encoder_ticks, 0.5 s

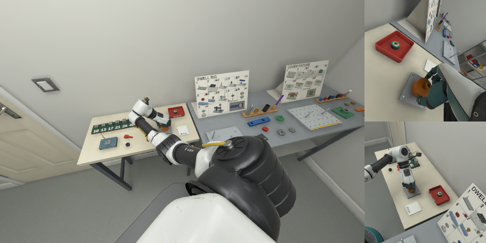R joints 39 4 50 -28 -109 121, 490 -364 46, 1 0 -100, -62 -78 -1, 30, tips 15 16 125, 15 78 125, 6 45 63, -10 43 56, -22 41 51. Torso joints 444. Base. Head -47 49. Camera 45 -61 694, 44 -48 -76, -74 -68 0
2488,2092,2620,1728,804,3423,30,15,16,125,15,78,125,6,45,63,-10,43,56,-22,41,51,444,0,0,2048,1509,2604

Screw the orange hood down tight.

2594,2108,2443,1835,765,3658,15,17,40,120,18,53,120,6,45,63,-10,43,56,-22,41,51,444,0,0,2048,1510,2604
